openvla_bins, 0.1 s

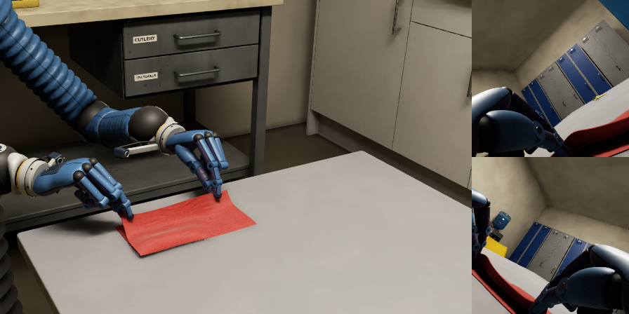R -184 93 1068, 76 64 11, 55 -55 -63, 0, tips 16 32 144, 15 42 143, 6 38 69, -9 36 57. L -38 62 1153, 44 83 -34, -55 55 63, 0, tips 16 -30 144, 15 -43 143, 6 -38 71, -9 -35 58. Camera 560, 3 -91 -41

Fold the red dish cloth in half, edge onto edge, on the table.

128 129 129 128 128 128 0 128 128 128 128 128 128 128 128 128 128 128 128 127 128 129 128 128 128 0 128 128 128 128 128 128 128 128 128 128 128 128
